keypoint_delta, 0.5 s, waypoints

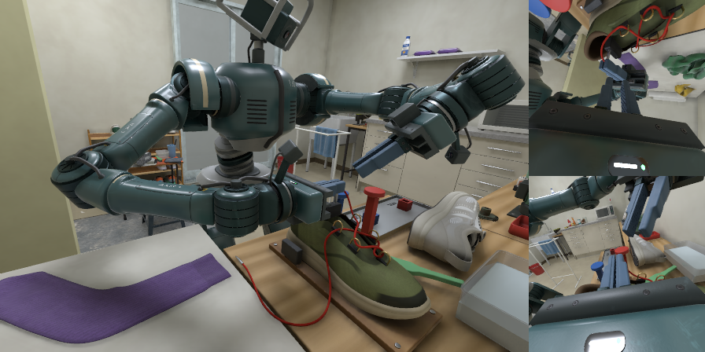R 142 158 438, 83 0 55, 55 -2 -83, 1. L 174 112 410, -73 68 10, -13 0 -99, 16. Base. Camera 1129, 1 31 95, 100 -5 0

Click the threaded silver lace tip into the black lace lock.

R499514500503504496498505504 L501501499499500500499500500 B500500500
